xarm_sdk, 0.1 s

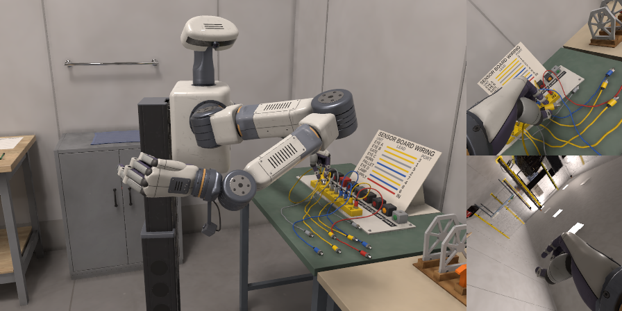R -99 -524 453, -76 60 25, -60 -79 8, 12, tips 15 28 125, 15 66 125, 6 44 74, -10 40 66, -22 39 59. L 504 140 190, 17 -4 -99, -99 1 -17, 4, tips 15 -33 125, 16 -57 126, 6 -45 63, -10 -43 56, -22 -42 51. Base. Camera 58 -1311 710, 6 96 -29, 100 -7 0
right.set_servo_cartesian([-99.0, -524.5, 452.9, 17.2, 74.7, 159.5])
right.set_gripper_position(107)
right.move_thumb(15.1, 27.7, 124.6)
right.move_index(15.2, 65.9, 125.3)
right.move_middle(6.5, 43.8, 73.8)
right.move_ring(-10.0, 40.5, 66.2)
right.move_little(-21.6, 38.8, 59.1)
left.set_servo_cartesian([504.4, 140.5, 189.9, -170.3, -1.9, -91.1])
left.set_gripper_position(32)
left.move_thumb(14.7, -32.6, 125.3)
left.move_index(15.7, -57.5, 126.5)
left.move_middle(6.4, -44.9, 63.0)
left.move_ring(-9.9, -43.3, 56.0)
left.move_little(-21.9, -41.7, 51.1)
base.move(0.0, 0.0, 0.0)

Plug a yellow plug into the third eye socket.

right.set_servo_cartesian([-99.1, -524.6, 452.8, 17.2, 74.7, 159.5])
right.set_gripper_position(110)
right.move_thumb(15.0, 28.1, 124.7)
right.move_index(15.2, 65.8, 125.3)
right.move_middle(6.4, 43.9, 74.0)
right.move_ring(-10.0, 40.5, 65.8)
right.move_little(-21.3, 39.0, 59.2)
left.set_servo_cartesian([534.8, 187.3, 203.0, -169.7, 6.6, -94.4])
left.set_gripper_position(0)
left.move_thumb(15.8, -45.2, 121.7)
left.move_index(17.7, -44.7, 122.0)
left.move_middle(6.3, -44.9, 62.8)
left.move_ring(-10.2, -42.9, 55.8)
left.move_little(-21.5, -41.3, 51.3)
base.move(-0.1, 0.1, 0.0)
